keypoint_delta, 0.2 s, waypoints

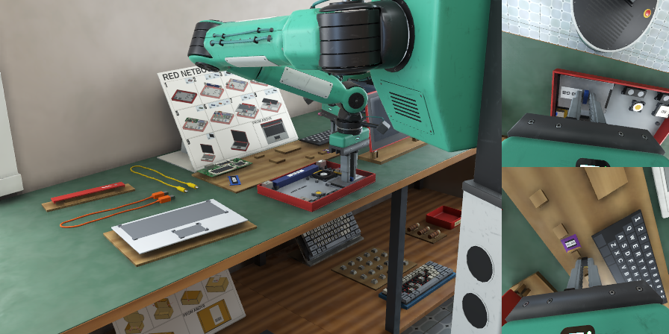R 244 557 1763, 0 100 1, -39 0 92, 11. L 235 557 1466, 0 100 0, -70 0 -71, 15. Base. Camera 582, -1 34 94, 100 3 0

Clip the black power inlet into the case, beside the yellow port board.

R500500500496500510504500490 L501497499494500495504500505 B500500500
